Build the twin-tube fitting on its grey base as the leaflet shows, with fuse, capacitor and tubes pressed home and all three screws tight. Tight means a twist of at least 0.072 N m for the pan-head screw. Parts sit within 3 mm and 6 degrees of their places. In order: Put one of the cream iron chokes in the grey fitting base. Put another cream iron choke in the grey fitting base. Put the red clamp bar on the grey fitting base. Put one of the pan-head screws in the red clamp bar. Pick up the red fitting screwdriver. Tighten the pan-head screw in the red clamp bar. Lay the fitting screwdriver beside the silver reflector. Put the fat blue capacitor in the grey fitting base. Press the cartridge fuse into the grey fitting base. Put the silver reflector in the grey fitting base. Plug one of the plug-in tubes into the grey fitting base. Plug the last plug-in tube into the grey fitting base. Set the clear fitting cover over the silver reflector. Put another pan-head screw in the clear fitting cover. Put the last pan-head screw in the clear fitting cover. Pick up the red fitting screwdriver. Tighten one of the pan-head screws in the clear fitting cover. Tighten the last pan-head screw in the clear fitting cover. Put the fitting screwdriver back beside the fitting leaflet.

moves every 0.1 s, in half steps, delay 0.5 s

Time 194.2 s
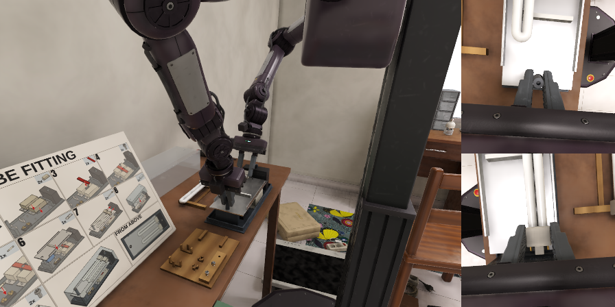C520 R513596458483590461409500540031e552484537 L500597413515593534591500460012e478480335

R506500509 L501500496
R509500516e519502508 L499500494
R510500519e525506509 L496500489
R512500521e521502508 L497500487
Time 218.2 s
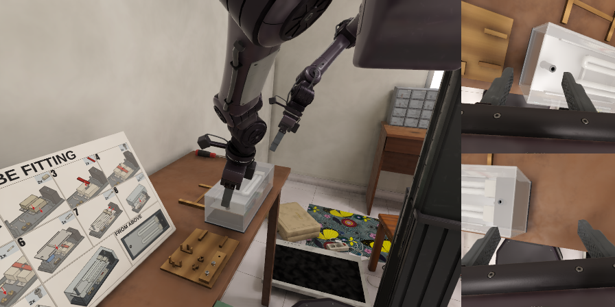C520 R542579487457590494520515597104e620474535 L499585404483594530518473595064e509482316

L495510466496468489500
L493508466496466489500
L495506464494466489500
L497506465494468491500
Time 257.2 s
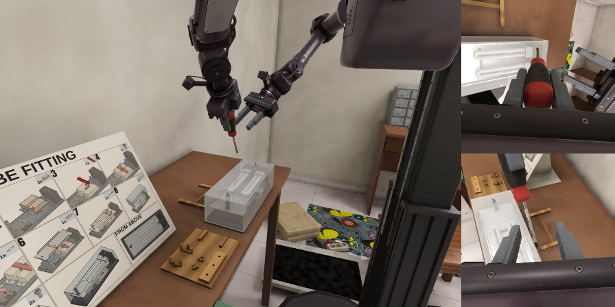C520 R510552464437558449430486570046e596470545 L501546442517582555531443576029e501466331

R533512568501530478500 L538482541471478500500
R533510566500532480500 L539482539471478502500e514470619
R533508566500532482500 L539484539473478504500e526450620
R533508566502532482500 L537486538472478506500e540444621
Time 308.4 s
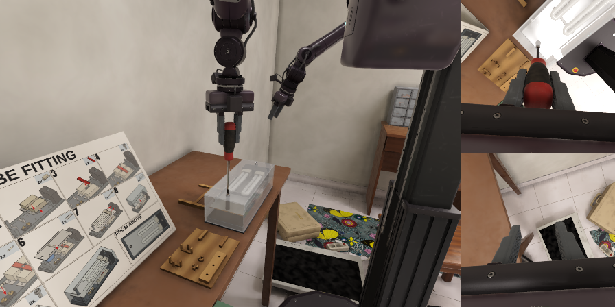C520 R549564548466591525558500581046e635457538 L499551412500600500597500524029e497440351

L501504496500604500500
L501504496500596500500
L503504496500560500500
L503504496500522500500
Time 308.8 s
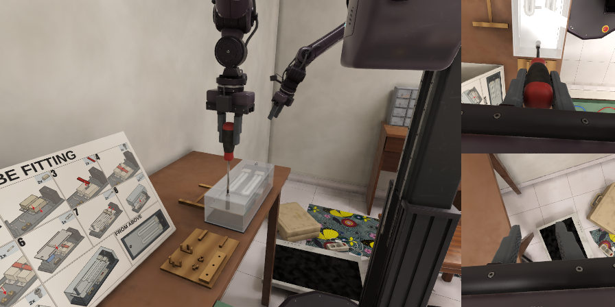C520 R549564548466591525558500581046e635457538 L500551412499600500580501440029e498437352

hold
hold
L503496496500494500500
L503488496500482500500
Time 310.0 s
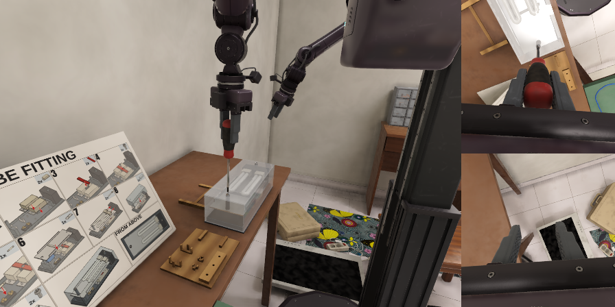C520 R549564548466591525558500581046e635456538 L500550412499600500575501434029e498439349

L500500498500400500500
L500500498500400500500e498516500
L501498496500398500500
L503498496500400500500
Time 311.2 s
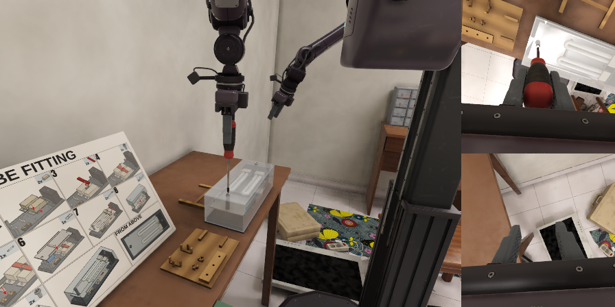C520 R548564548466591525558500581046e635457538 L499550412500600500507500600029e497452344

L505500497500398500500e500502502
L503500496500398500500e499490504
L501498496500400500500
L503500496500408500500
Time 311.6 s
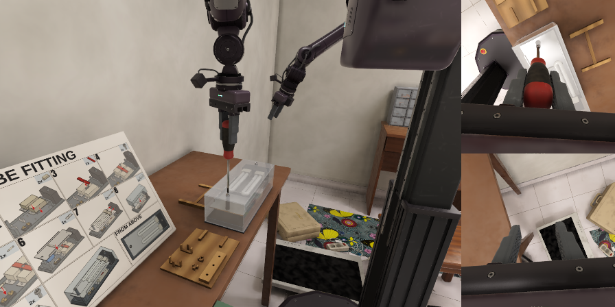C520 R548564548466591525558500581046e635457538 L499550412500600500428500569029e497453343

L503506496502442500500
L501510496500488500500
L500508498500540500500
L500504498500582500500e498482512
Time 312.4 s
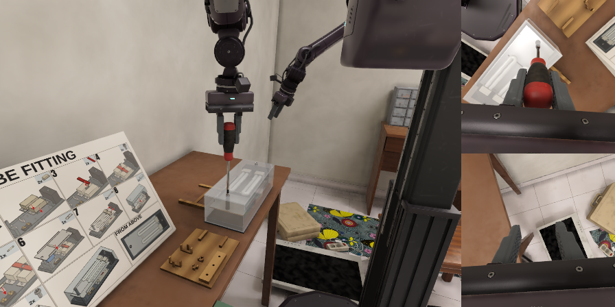C520 R549564548466591525558500581046e635456538 L499551412500600500401500487029e497456343

L503504496502604500500
L503504496502604500500
L502504498500604500500
L502504498500606500500
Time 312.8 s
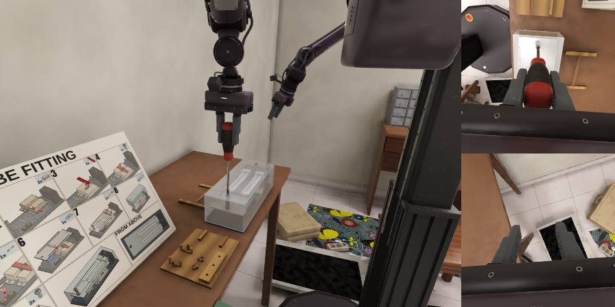C520 R549564548466591525558500581046e634456538 L499551412500600500420500559029e496452345

L502504498500606500500e499478512
L502504498500604500500
L505504497500604500500
L505504497502604500500e502480511
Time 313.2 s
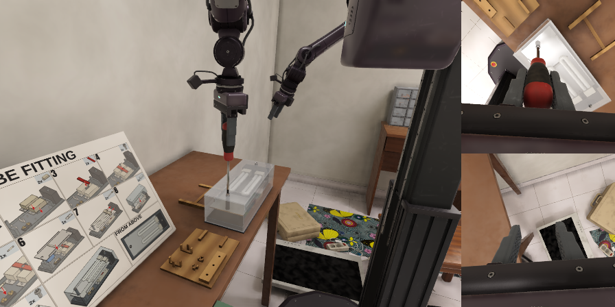C520 R549564548466591525558500581046e634456538 L499551412500600500485500599029e496449346

L503504496502604500500
L503504496500604500500
L503504496500604500500e503478517
L503504496500604500500
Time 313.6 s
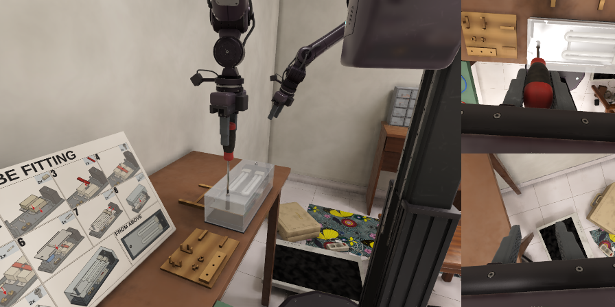C520 R549564548466591525558500581046e634456538 L499551412500600499560501580029e497444349

L503504496500604500500e499500504
L503504496500604500500
L503504495502604500500e502496502
L503504495502604500500e499510494
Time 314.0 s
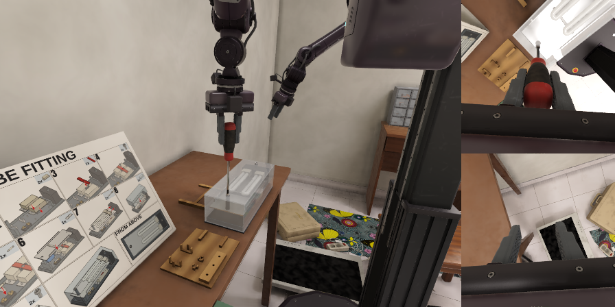C520 R549564548466591525558500581046e634456538 L499551412500600500597500524029e497440351

L503504496500604500500
L501504496500596500500
L501504496500560500500
L503504496500522500500
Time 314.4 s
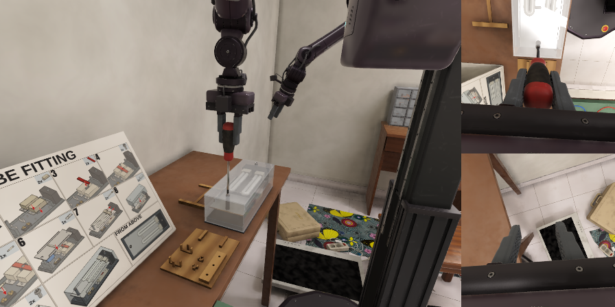C520 R549564548466591525558500581046e635457538 L500551412499600500580500440029e498437352

hold
hold
L503496496500496500500
L503488496500482500500
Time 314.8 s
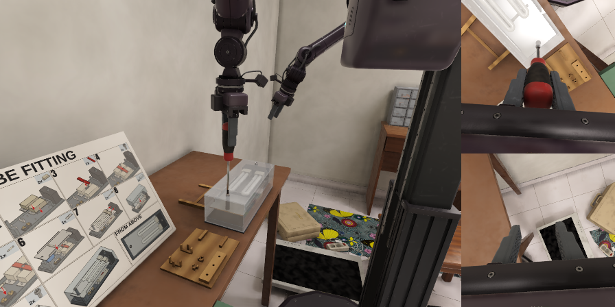C520 R549564548466591525558500581046e635457538 L499551412500600500529500404029e498436352

L502488498500448500500
L502494498500416500500
L502498498502404500500
L500500498502400500500
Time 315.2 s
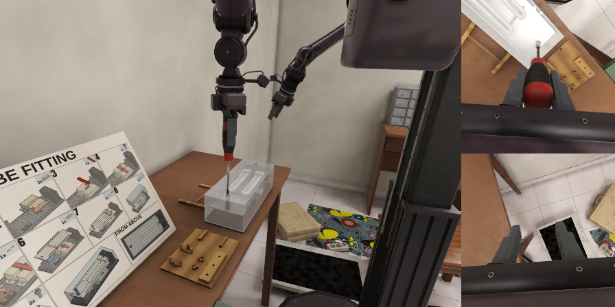C520 R548564548466591525558500581046e635457538 L500551412499600500528500404029e498436352

L501500496500400500500
L500500498500400500500
L500498500500398500500e496518497
L500498498500400500500
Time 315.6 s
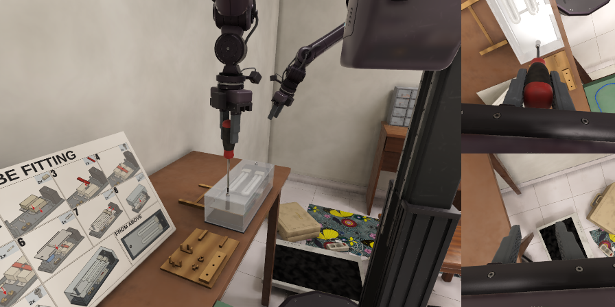C520 R549564548466591525558500581046e635457538 L500550412500600500575501433029e498439350

L500500498500400500500
L502500498502400500500
L501498496500400500500e499516496
L501500496500400500500
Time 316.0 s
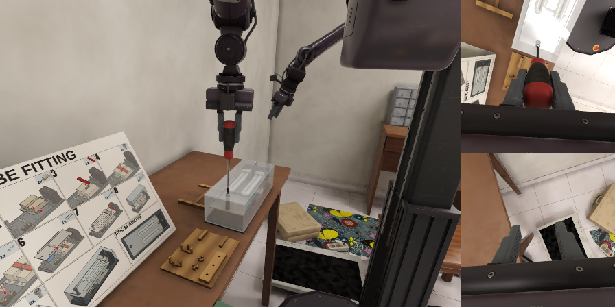C520 R548564548466591525558500581046e635457538 L499550412500600500600500505029e497444347

L500500498500400500500
L503500496500398500500
L501498496500398500500e500516498
L501498496500400500500
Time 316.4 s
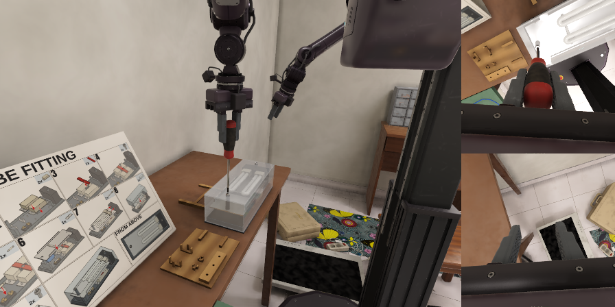C520 R549564548466591525558500581046e635457538 L499550412500600500568500573029e497449345

L501498496500400500500e500510500
L501498496500400500500e499492504
L501500496500400500500
L502500498500400500500e499508496
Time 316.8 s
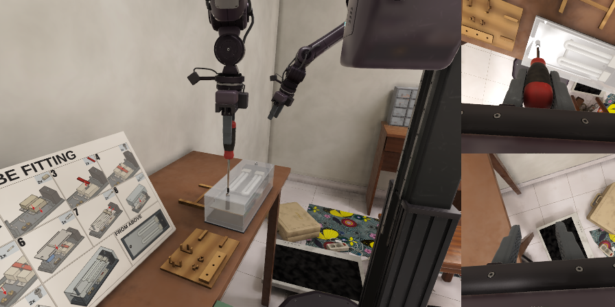C520 R549564548466591525558500581046e635457538 L499550412500600500507500600029e496452344

L503500496500400500500e500500502
L503498496500400500500e500494502
L503498496500398500500
L503498496500406500500e500510500
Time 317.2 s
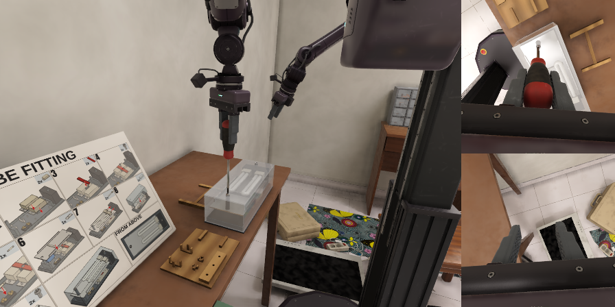C520 R549564548466591525558500581046e635456538 L499550412500600500428500570029e497454343

L503506496500442500500
L502512498502488500500
L500508498502540500500
L500504498500582500500
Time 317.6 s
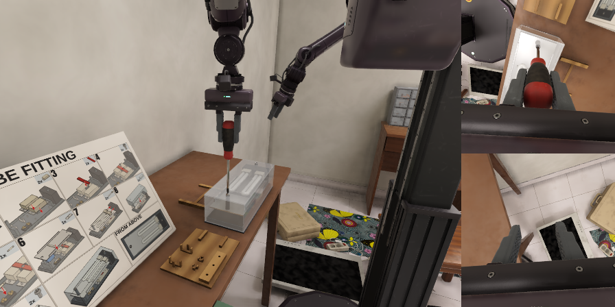C520 R549564548466591525558500581046e635457538 L499550412500600500400500499029e497455343

L500504498500600500500e498482512
L500504498500604500500
L500504498500604500500
L502504498500604500500
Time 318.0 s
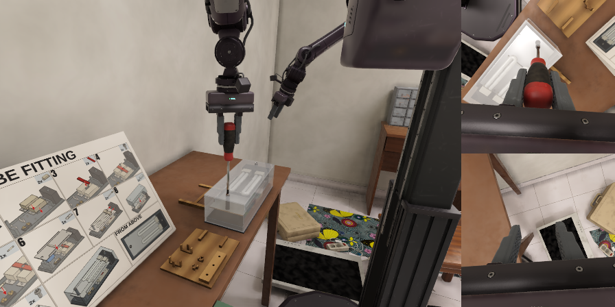C520 R549564548466591525558500581046e635457538 L499551412500600500401500487029e497456343

L503504496502604500500
L503504496502604500500
L502504498500604500500
L502504498500604500500
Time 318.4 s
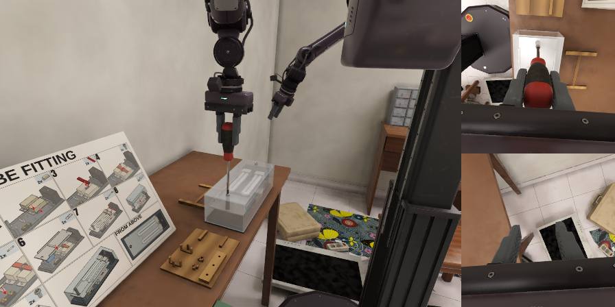C520 R549564548466591525558500581046e634456538 L499551412500600500420500560029e496452345

L502504498500604500500e499480512
L505504497500604500500
L505504497502604500500
L503504496502604500500e503478517
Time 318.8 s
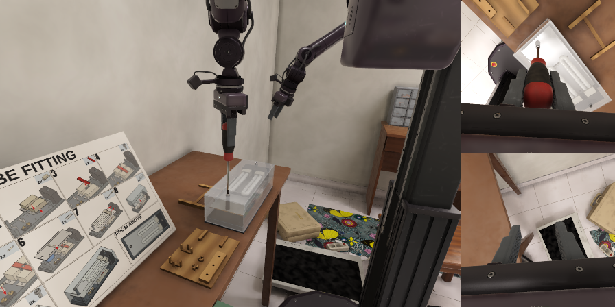C520 R549564548466591525558500581046e635456538 L499551412500600500486500599029e496449346

L503504496500604500500
L505504497500604500500
L505504497500604500500
L503504496500604500500
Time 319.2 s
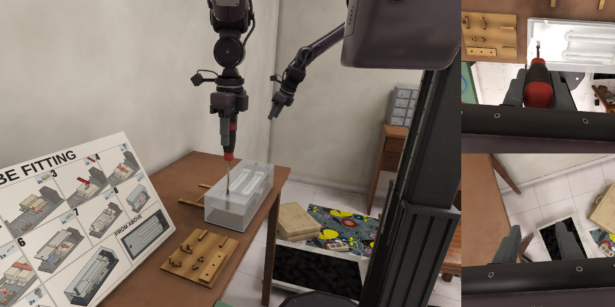C520 R549564548466591525558500581046e635457538 L499551412500600500560500580029e497445348

L503504496500606500500e499496504
L503504496500604500500
L503504495500604500500e500498502
L501504494500604500500e499506496
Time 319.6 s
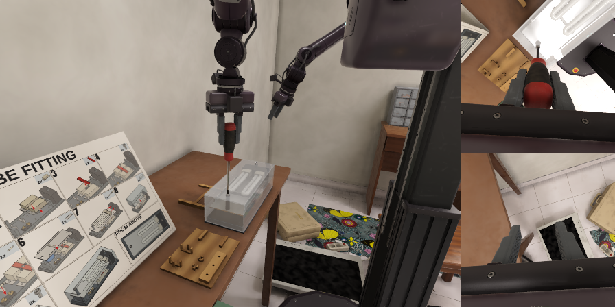C520 R549564548466591525558500581046e635457538 L499551412499600500597501524029e497440351

L501504496500604500500e498506498
L501504496500596500500
L503504496500560500500
L503504496500522500500
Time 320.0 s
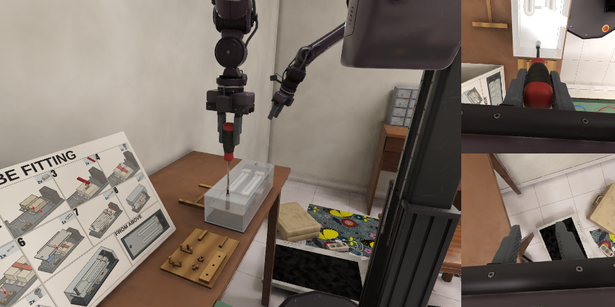C520 R549564548466591525558500581046e635457538 L500552412499600500585500448029e497438352

hold
hold
L503496496500494500500
L503488496500482500500
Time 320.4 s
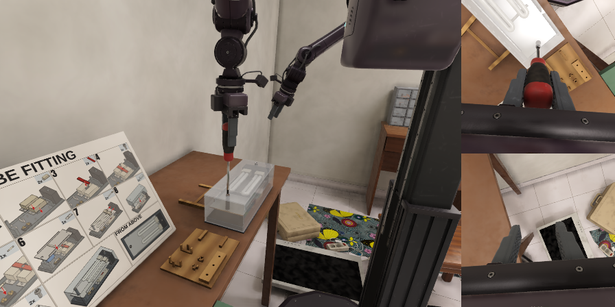C520 R549564548466591525558500581046e635457538 L500552412500600500531500405029e498437352

L501488496500450500500
L502494498502416500500
L502498498502402500500
L502500498500400500500
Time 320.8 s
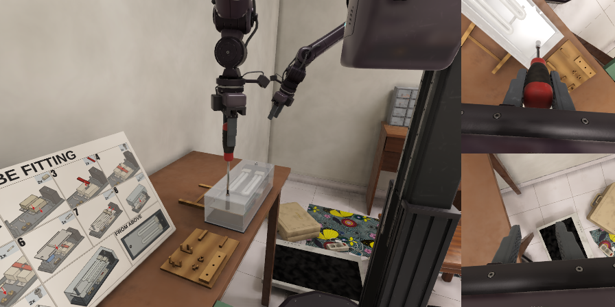C520 R549564548466591525558500581046e635457538 L500552412499600500527500404029e498437352

L500500498500402500500e496518497
L500500498500402500500
L500498500502400500500
L500498498502400500500
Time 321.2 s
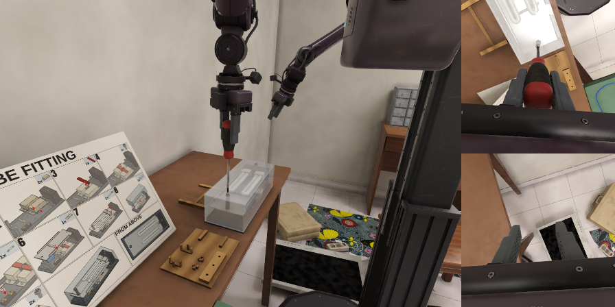C520 R549564548466591525558500581046e635457538 L500550412499600500568501427029e498439350

L501500496500400500500
L500500498500400500500e498514502
L500498498500400500500
L502498498500400500500
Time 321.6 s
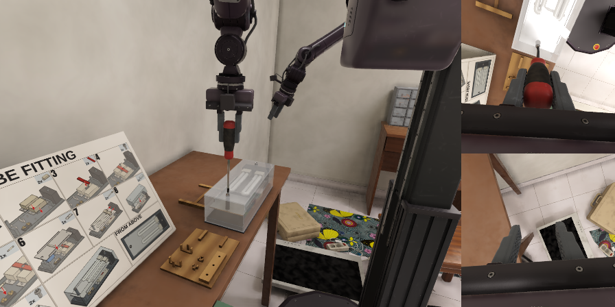C520 R549564548466591525558500581046e635457538 L499550412499600500600501504029e497445347

L501500496500400500500
L501500496500400500500
L501500496500400500500e499512496
L501500496500406500500
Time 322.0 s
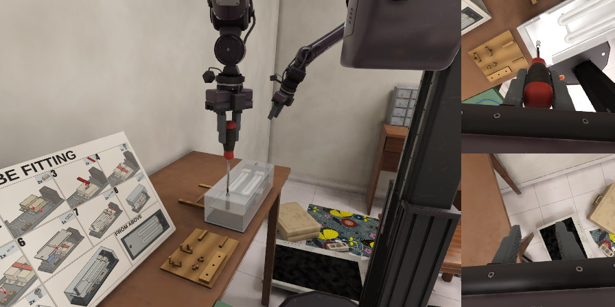C520 R548564548466591525558500581046e635457538 L499550412500600500576500565029e497448346

L500506498500442500500
L502512498500488500500
L502508498500542500500
L503504496500584500500
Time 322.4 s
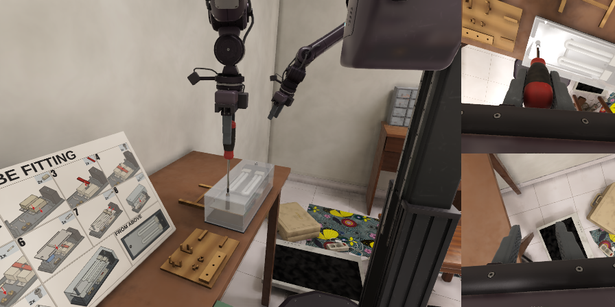C520 R548564548466591525558500581046e635456538 L499550412500600500499500600029e496453344

L503504496500600500500
L503504496500604500500e498480508
L503504496500606500500
L503504496500604500500
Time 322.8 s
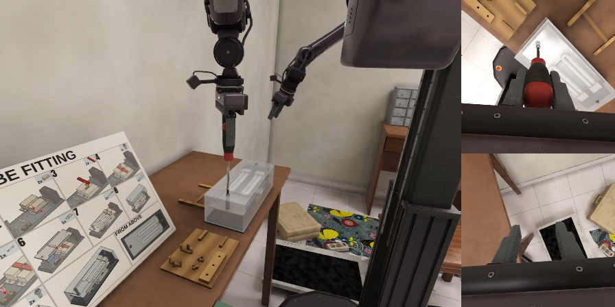C520 R549564548466591525558500581046e635456538 L499552412500600499488501599029e496454344

L505504497500604500500e500480510
L505504497500606500500
L505504497500608500500
L503504496500600500500
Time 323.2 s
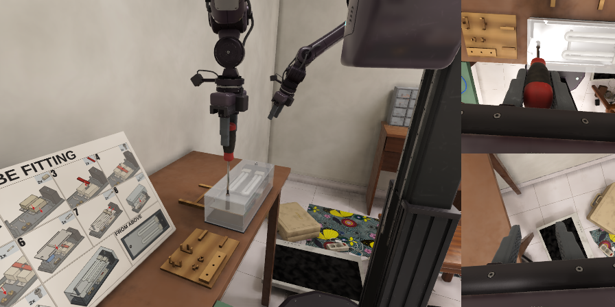C520 R549564548466591525558500581046e634456538 L499552412500600500552500585029e496451345

L503504496500564500500e500484510
hold
hold
hold
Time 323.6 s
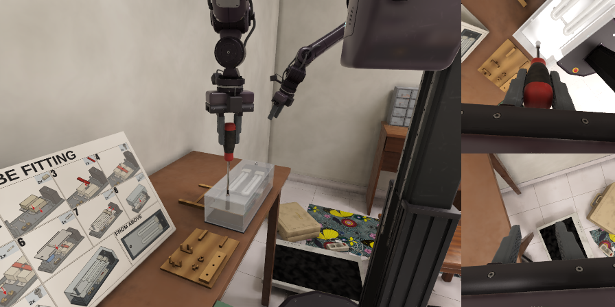C520 R549564548466591525558500581046e635457538 L499552412500600500597501524029e496447347

R489498467495488505503 L503502496502494500500
R477496436490474508500 L503500496502484500500
R473496425490468510500 L503492496500486500500
R473496423489468512500 L501480496500492500500
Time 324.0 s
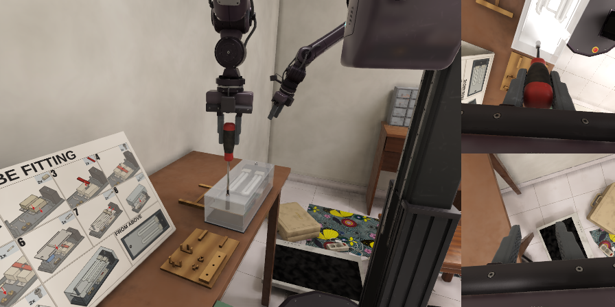C520 R549564548466591525558500581046e635457538 L499552412500600500599500489029e497444349

R473496423489468514500 L495470497504490499500
R473496423490468516500 L490468500507486497500
R473496423492468519500 L486478499509480496500
R473496423492470519500 L484490499513474497500
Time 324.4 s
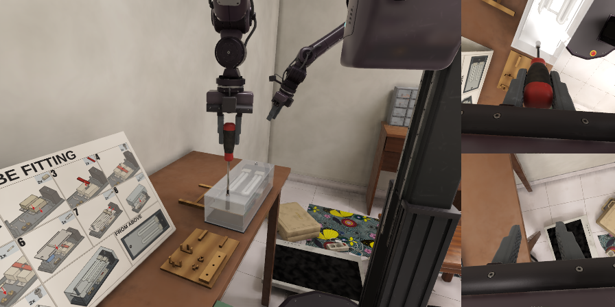C520 R544564537458590514545507589046e634456538 L500551412499600500600501497029e497444348

R471494422492470519500 L484496501515470495500
R471494422494470521500 L484498501514470493500
R473494425493472523500 L484500499514472491500
R474496427495472523500 L485500501514472491500
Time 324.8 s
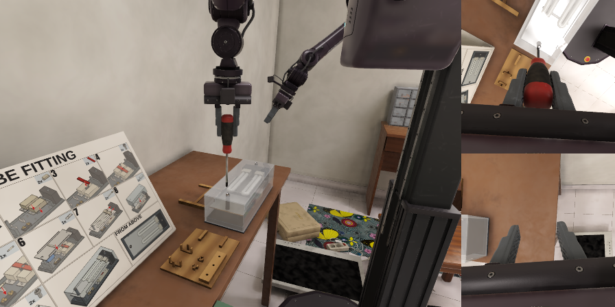C520 R538563521447584496520518596049e632456539 L497545412501600504600499508029e498443343

R474494427497474524500 L485500501514470491500
R473492425495474525500 L485502501512470490500
R475492423496476528500 L485502501512472490500
R475492425498478528500 L485502501513472488500
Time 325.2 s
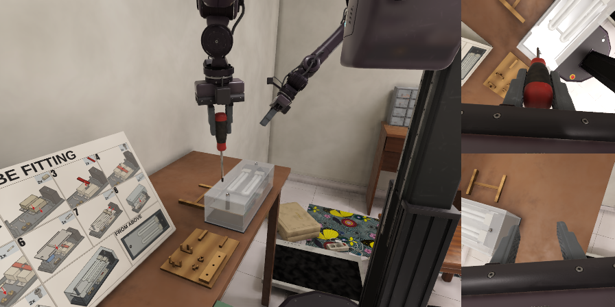C520 R531563506438576480498523597049e627458541 L494545413504599514596492527029e500445337

R475494425498478528500 L484502499513472486500e510514484
R474494427498478530500 L486502499513472486500e510512484
R474492427497480532500 L485502501513472486500
R476490428497484532500 L487502501511474486500
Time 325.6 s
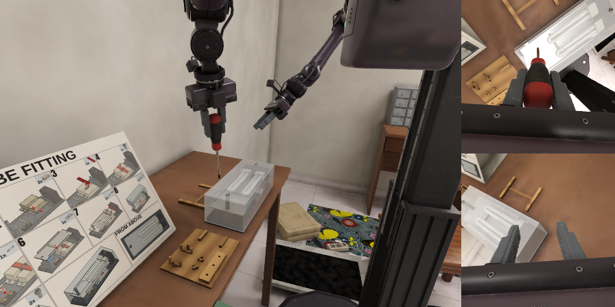C520 R525561490431562464473524593049e618462544 L490546414507597525586482547029e502449330

R476492428499484533500 L492500500506484491500
R476492430499484533500
R476492430499488535500 L502498498
R478492430499490535500
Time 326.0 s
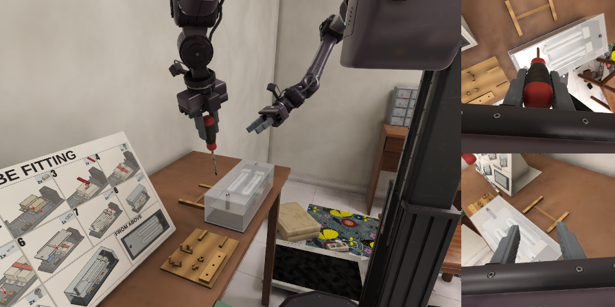C520 R518560472425543450451515586049e602473545 L486547414511592538570466563029e505453324

R478490430501490535500
R476490432501490535500
R476492432499492535500
R475490433499496535500
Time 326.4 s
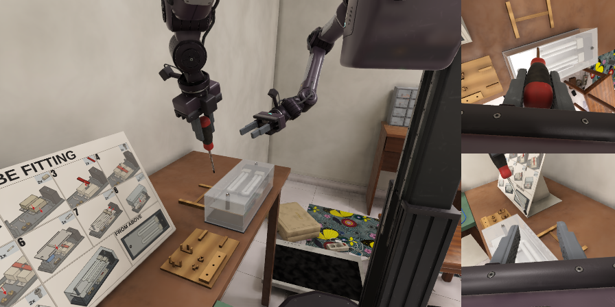C520 R513559458423526442441504580049e593482542 L484547414512591541563462567029e506455323

R470490437500498531500
R469490444499498524500
R482494468499498512500
R496498491
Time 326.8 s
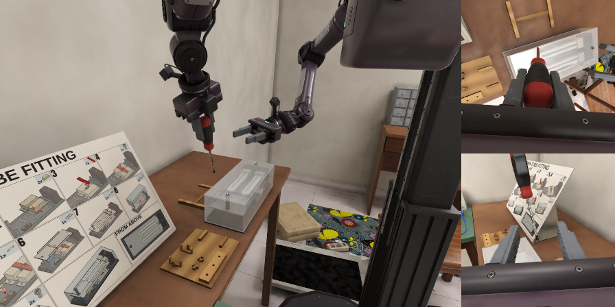C520 R506557441424502435436485575049e580499531 L485547414511591541564462567029e506455323

hold
hold
hold
hold
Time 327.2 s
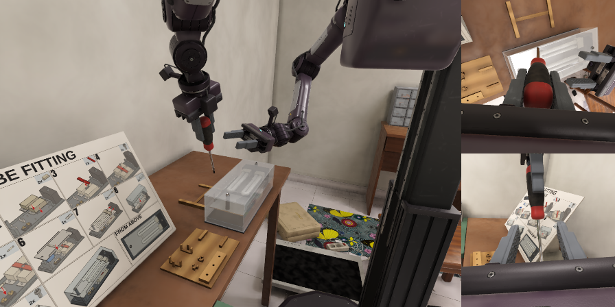C520 R500555429426489434438474574049e574508521 L484547414512591541564462567029e506455323

R502500502 L502498502
R503502505
hold
hold
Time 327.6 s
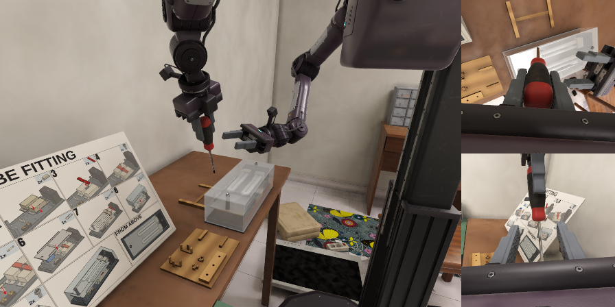C520 R500555429426489434438474574049e574508521 L485547414511591541564462567029e506455323

hold
R482496480
R461492461500502502500
R452490455
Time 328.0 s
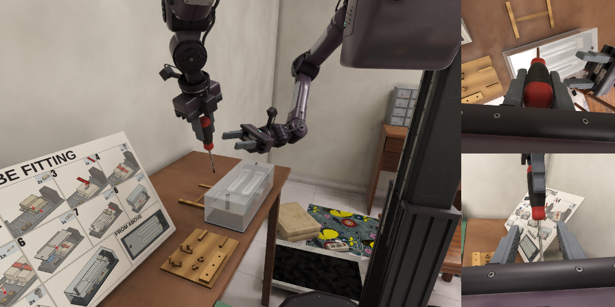C520 R500555430426489434438474574049e574508521 L484547414512591541564462567029e505455323

R454494456502502500500e464508466
R459492463
R469494471
R485494485 L504498503
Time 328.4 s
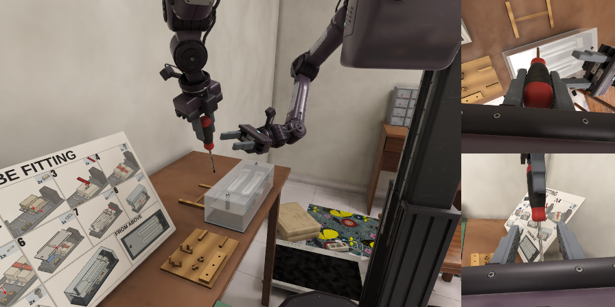C520 R497555427426489434438474574049e573509520 L485547415511591541564462567029e506455323

hold
hold
R504498503500500500469
hold
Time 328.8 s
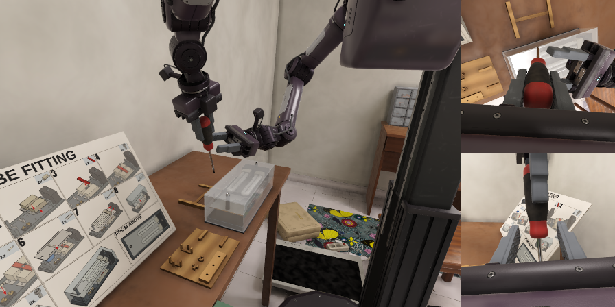C520 R486554418425489435439473575049e566511513 L484547414512591541564462567029e506455323

hold
hold
hold
hold
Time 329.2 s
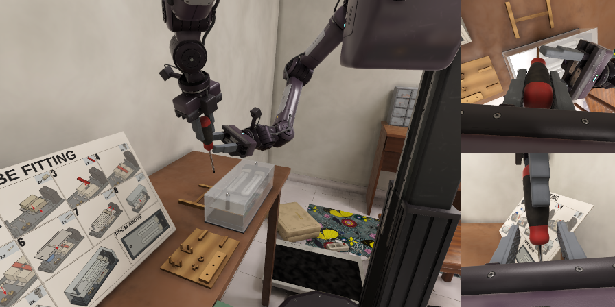C520 R485553417425489435439473575049e565512511 L484547415511591541564462567029e505455323

hold
hold
hold
hold
L502498500500500500521
